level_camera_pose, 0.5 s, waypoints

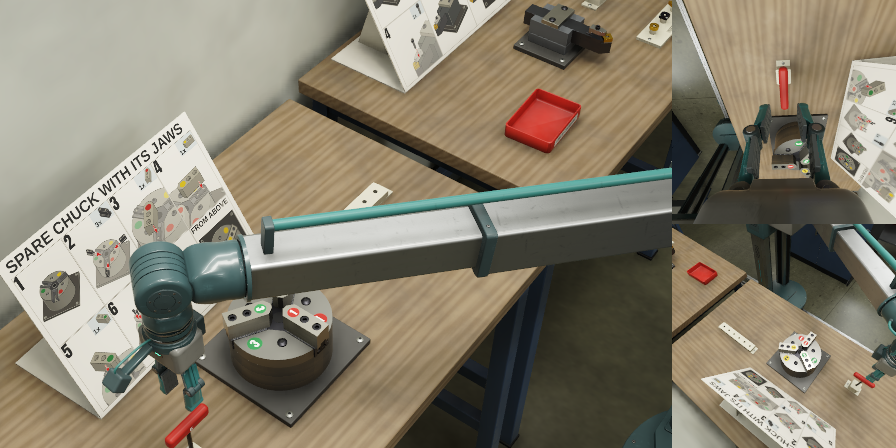R -217 1179 830, 0 100 0, -79 0 61, 34. Base. Camera 1390, 0 72 70, 100 1 0
R446795458500600500421500561034 B500500500

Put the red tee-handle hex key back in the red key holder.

done
